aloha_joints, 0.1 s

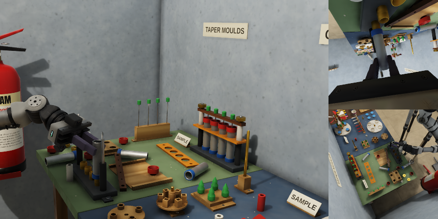R joints -91 60 101 138 65 57 55, 528 -132 918, -2 -94 -34, 100 -3 0, 25. Torso joints 622. Base. Camera -181 -710 1237, 86 46 -23, 48 -88 3
[-1.594, 1.050, 1.767, 2.414, 1.137, 0.989, 0.963, 0.22, 0.622, 0.000, 0.000, 0.000]

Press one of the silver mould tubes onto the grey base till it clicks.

[-1.601, 1.044, 1.787, 2.406, 1.146, 0.989, 0.978, 0.00, 0.622, 0.000, 0.000, 0.000]
